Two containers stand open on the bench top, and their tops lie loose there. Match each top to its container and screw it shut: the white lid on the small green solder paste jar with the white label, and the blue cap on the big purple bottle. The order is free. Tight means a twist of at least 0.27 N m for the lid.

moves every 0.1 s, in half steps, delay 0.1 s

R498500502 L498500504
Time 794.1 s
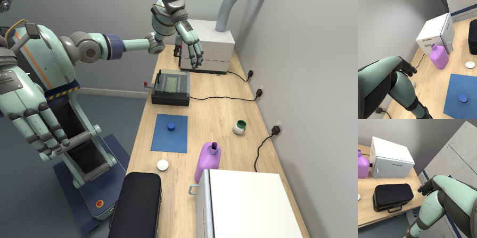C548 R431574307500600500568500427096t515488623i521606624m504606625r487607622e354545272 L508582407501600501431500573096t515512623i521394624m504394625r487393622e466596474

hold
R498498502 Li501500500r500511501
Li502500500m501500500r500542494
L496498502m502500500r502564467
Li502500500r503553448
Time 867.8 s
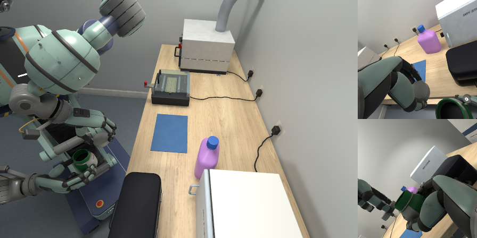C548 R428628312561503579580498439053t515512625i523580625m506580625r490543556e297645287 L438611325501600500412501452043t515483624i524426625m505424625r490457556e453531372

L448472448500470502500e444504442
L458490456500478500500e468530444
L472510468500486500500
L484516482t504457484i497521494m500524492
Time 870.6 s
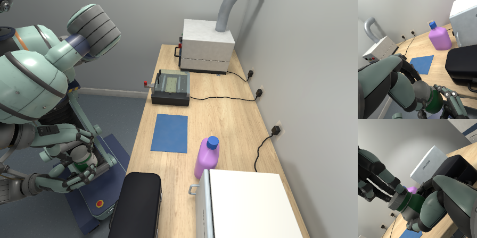C548 R428627312561503579580498439053t515512624i524580625m506580625r490543556e297644287 L431612313505600502425505434044t516483624i524426625m507424625r490456556e446537361

L498504500498500508500
hold
hold
hold
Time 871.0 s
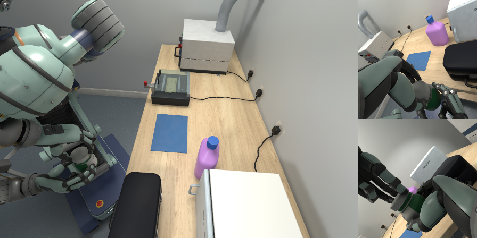C548 R428627312561503579579498439053t515512624i524580625m506580625r490543556e297644287 L431613312500600500425500434044t516483624i524426625m507424625r490456556e448537361

hold
Rt508548483m499476492
L498500502e494504494
L498504502e490500492
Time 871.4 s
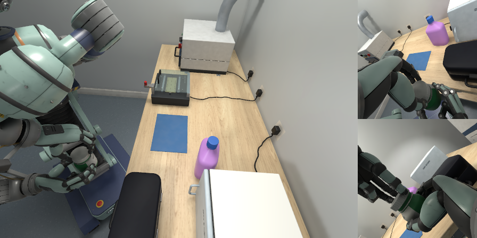C548 R428627312561503579580498439053t516512624i524580625m506580625r490543556e297644287 L431613312500600500425500434044t516483624i524426625m507424625r490456556e447537361

L496504504500524500500t502464489i498518496e488488500
L496502504498564500500t501466490i498517496
L496500504498592500500t501464489i498518496m499519494
L498498504498604500500t502460486i497520495m499521493
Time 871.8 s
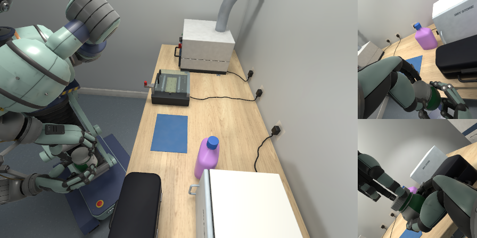C548 R428628312561503579579498439053t515512624i524580625m506580625r490543556e297645287 L431614312500600500403500476044t517483624i524426625m507424625r490456556e447532365

L500500504498604500500t502456484i497522494m499524492
L500500502498606500500t502454482i497523493m499524491
L498500502500604500500
L498500504500606500500e572526572
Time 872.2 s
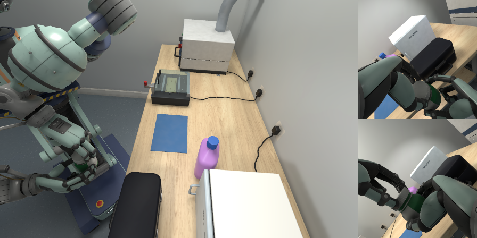C548 R428628312561503579579498439053t516512624i524580625m505580625r490543556e297645287 L431614312500600500409500541043t517483624i523426625m506424625r490456556e458532377

L500498504498606500500
L500498504498606500500e574544586
L500500502498600502500
L502500502498590502500e552548566
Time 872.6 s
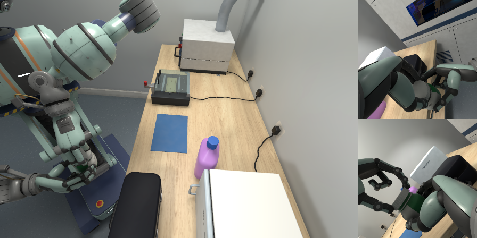C548 R428628312561503579579498439053t518512624i524580625m505580625r490543556e298645287 L430614312500600501468499595043t517483624i523426625m506424625r490456556e471538394

Rt504547484 L502498502498582500500
L500498502498574500500
L500498502498566502500t501454482
L502500502498562502500
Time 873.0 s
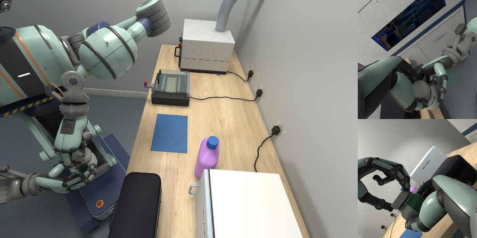C548 R428627312561503579579498439053t519512624i523581626m505580625r490543556e298645287 L430614312500600500519500598043t517483624i523426625m506424625r490456556e477544403

Rt502547484i498474495 L502498500498562500500
L500498500498564500500e530588488
L500496500498564502500e532614480
L502498500500570502500t500454482i499523494e524628464
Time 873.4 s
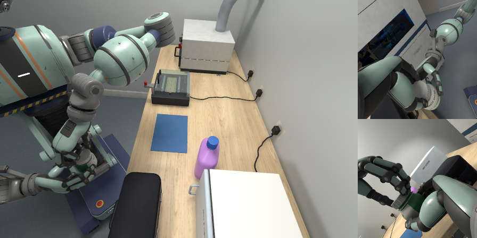C548 R428627312561503579579498439053t519512624i523581626m505580625r490543556e297645287 L430614312500600500556500583043t517483624i523426625m506424625r490456556e483558403

Rt500547484 L504498500500582502500e508614446
L502498500498592502500
L500498500498600500500
L500496500498604500500
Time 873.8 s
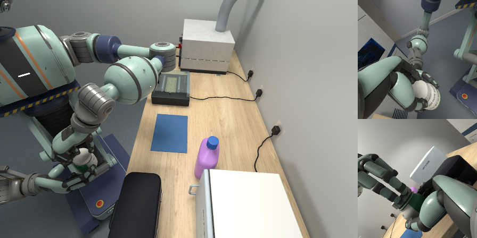C548 R428627312561502579579498439053t518512624i522581626m505580625r490543556e298645287 L431615312501600500597500524043t516483624i525426625m506424625r490456556e483575392

L500496500498604500500e460524400
Rt499547484 L500498500500606500500
L500498500500606500500e446504404
L498498500500604500500e442494410
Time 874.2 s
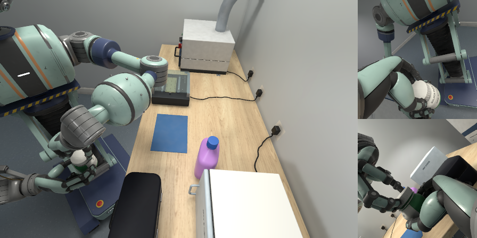C548 R428627312561502579579498439053t516512624i523581626m505580625r490543556e297644287 L431615312500600500588500452043t515483624i524426625m506423625r490456556e474578375

L498496502498594500500e446470424
L496498502500582500500e450452442
L498496502500566498500e456446456
L498496502500548498500t496455482e464460466
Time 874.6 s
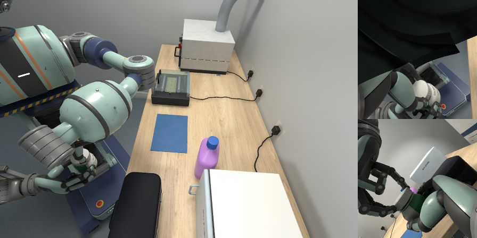C548 R428627312562502579579498438053t515512624i523581626m505580625r490543556e297645288 L431615312500600500551500414043t521482624i524425626m505424625r490456556e466568364

L498496504500528500500
hold
Lt492455482i497525492m501524491
hold
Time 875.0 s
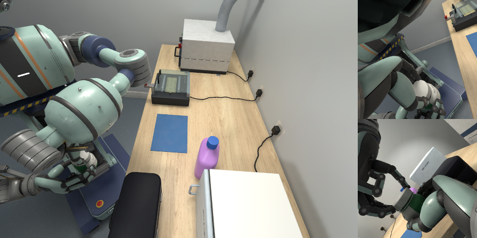C548 R428627312562502578578498438053t515512624i523580626m505580625r490543556e297645288 L431615312500600500545500411042t521482624i523425626m505424625r490456556e464566363

Lt494467490i498518496m501518494
L496494502t498490499i500505500m501505499
Lt501500500i501499500m500499500
L498492502t500501500
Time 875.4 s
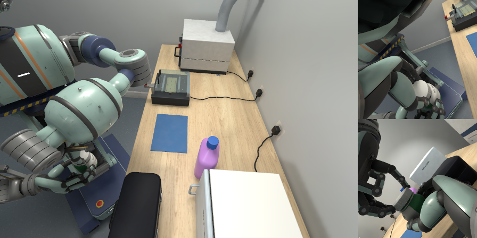C548 R428627312562502579579498438053t515512624i523580626m505580625r490543556e297645288 L431615312500600500545500411045t523483624i524423626m504423626r490456556e464566363

Li500500499
L498494502500498500500t498501500i500501500m500500499
L498496502500492500500t499503500i500498500m500498500
L498498504500484500500t497507500i499495500m501494500r500502503
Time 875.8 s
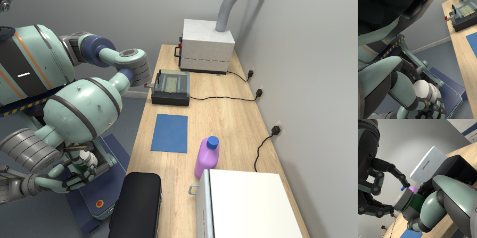C548 R428628312561503579579498439053t513512624i523580626m505581625r490543556e297644287 L431614312500600500547500412049t522484624i524420626m504420626r490456556e464565363

L498498504500472498500t496508500i499492500m502490500r500501505e504504504
Ri499476495 L498498504500444498500t495509500i500490499m502489499r500501505
L498498504500416500500t496509500i500490500m501490500r500501506e534506542
Rt510547485i499477495 L498498504500400500500i500495500m500495500
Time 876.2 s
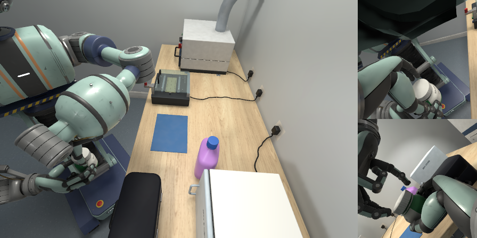C548 R428627312561503579580498439053t508512624i524579626m506581625r490543556e297645287 L431614312500600500582500442073t517496624i524408626m506408625r490458563e469565370

L500498504502400500500r500502504e540500564
Rt512547485 L498498504502398500500t499501500m500501500
L496498502500398500500m500502500r500501502e534490574
L496496502500400500500
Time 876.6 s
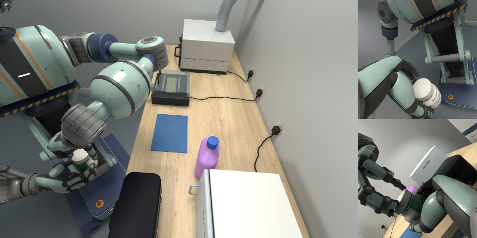C548 R428627312561503579580498439053t511512624i524579626m506581625r490543556e297645287 L431614312500600500599500512075t515498624i523408626m506408626r490460566e478562386

L498498504500400500500e516466566
L498500504500406500500
Rt510548484 L496498504500410500500e492442542
L496500502500420500500
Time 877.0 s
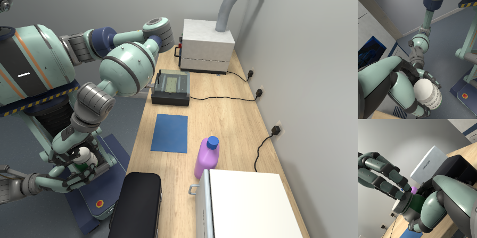C548 R428627312561503579580498439053t512512624i524579626m506580625r490543556e297644287 L431614312500600500576500566075t515498624i523408626m506409626r490460566e480551400

L496498502500430500500
L496500504502434500500e456418494
L496502504502442498500
L494502502502452498500e432416470
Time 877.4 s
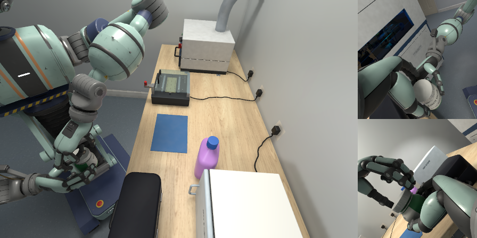C548 R428627312561503579580498439053t513512624i524579626m506580625r490543556e297644287 L431614312500600500534500594075t515498624i523408626m506409626r490460566e470531403

Rt509548484i497476495 L492502502502460500500
L494502504500460500500
L496504506500462500500e436456462
L496502504500464504500e480492476
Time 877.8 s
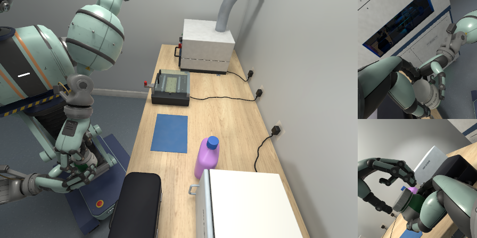C548 R428627312561503579580498439053t516511624i522580626m505579625r490543556e297644287 L431614312500600500507500600075t515498624i523408626m506409626r490460566e452514398

L498502504498472516500e540534496
L502502504494478526500e570558512
L504504506494482530500e576568518
L500504506494484530500e572572518
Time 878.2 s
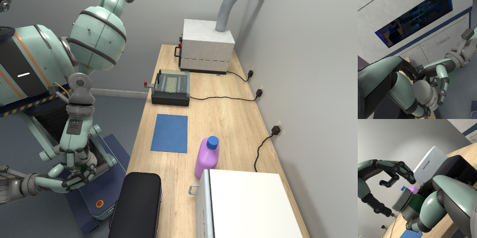C548 R428628312561503579579498439053t516511624i522580626m505579625r490543556e297645287 L431614312484599497493502600075t515498624i523408626m506409626r490460566e462522403

L496502504494484530500e566574520
L498502504494484530500e560576520
L500504506494484530500e554578520
L500504506492484530500e550578520
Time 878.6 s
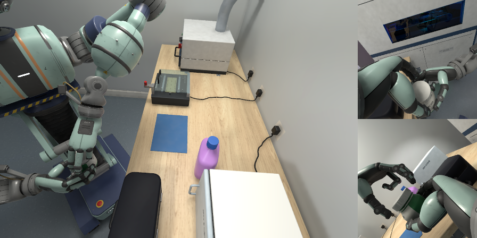C548 R428627312561503579579498439053t516511624i522580626m505579625r490543556e297645287 L431615312464593490481504598075t515498624i523408626m506409626r490460566e474536410

L500504506492482530500e542574520
L498504504494482530500
Rt504548484 L498504504494484532500
L498504504494484532500
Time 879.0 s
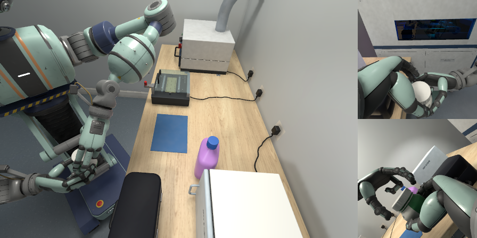C548 R428627312561503579579498439053t516511624i522580626m505579625r490543556e297645287 L431615312447582480468503595075t515498624i523408626m506409626r490460566e481549416

L498506506494484530500
L496504506494486524500
L494502504496492514500
hold
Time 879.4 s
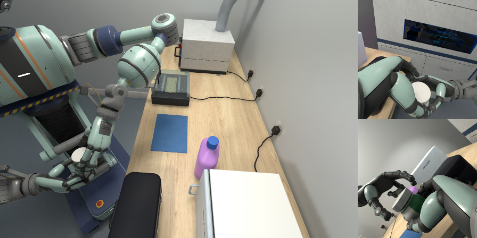C548 R428627312561503579579498439053t514511624i522579626m505579625r490543556e297645287 L431616313436571471459500591075t515498624i523408626m506409626r490460566e485560421

hold
hold
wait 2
L494502502
hold
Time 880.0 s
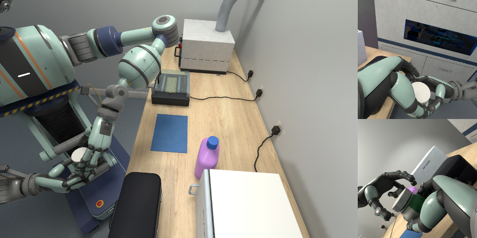C548 R428627312561503579580498439053t514511624i522579626m505579625r490543556e297645287 L431616313436571471459500591075t515498624i523408626m506409626r490460566e485560421

hold
L494500504
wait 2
L490504502
L488508502
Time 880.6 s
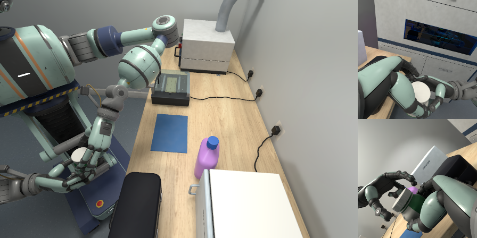C548 R428627312561503579580498439053t514511624i522579626m505579625r490543556e297645287 L431616313436571471459500591075t515498624i523408626m506409626r490460566e485561421

hold
L492502502
hold
hold
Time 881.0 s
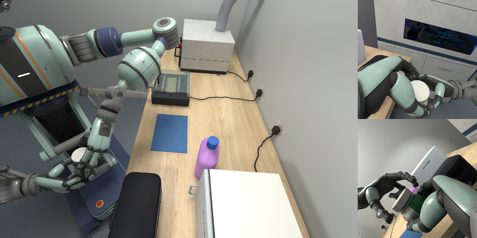C548 R428627312561503579580498439053t514511624i522579626m505579625r490543556e297645287 L430617312436571471459500591075t515498624i523408626m506409626r490460566e485562420

Lt500499500i500499500m500501500
Lt500496500i500503500m500504500
Lt500492500i500506500m500508500
Lt500489500i500510500m500510500
Lt499488500i500510500m500511500
Lt499489500i500510500m500511500
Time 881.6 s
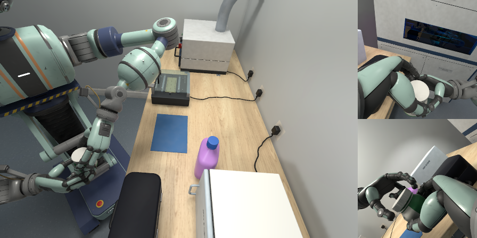C548 R428627312561503579580498439053t514511624i522579626m505579625r490543556e297645287 L430617312436571471459500591058t516489624i523415626m506417626r490460566e485562420

Lt500502500i500510500m500511500
Li500511500m500505500
Li500511500m500500499
Lt500499500i500506500m500501499
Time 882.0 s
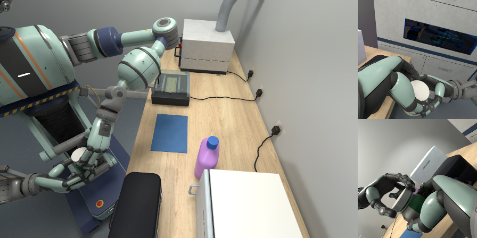C548 R428627312561503579580498439053t514511624i522579626m505579625r490543556e297645287 L430617312436571471459500591049t515490625i524428626m506425626r490460566e485562420

Lt501483498i499505498m500509497r500500499
Lt503465493i498513496m500518495r500500497
Lt505451484i498521492m499523491
Lt505454485m499523491r500500497
